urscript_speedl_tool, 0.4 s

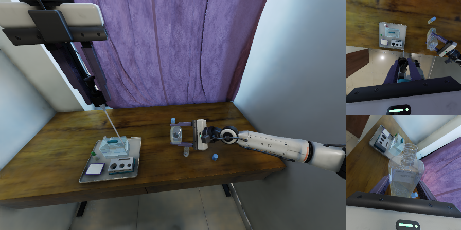R 3 465 371, -83 44 36, -2 -66 75, 78. L -186 156 242, 0 100 0, 93 0 36, 31. Base. Head -6 42. Camera 607, 0 67 74, 100 0 0

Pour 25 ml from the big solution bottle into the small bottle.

speedl(in_tool([-0.093, 0.062, -0.024, -0.18, -0.14, -0.82]), a=5) # right
rq_move(110) # right
speedl(in_tool([0.000, 0.000, 0.000, 0.00, 0.00, 0.00]), a=5) # left
rq_move(255) # left
set_base([0.000, 0.000, 0.000])
set_head([0.00, 0.00])
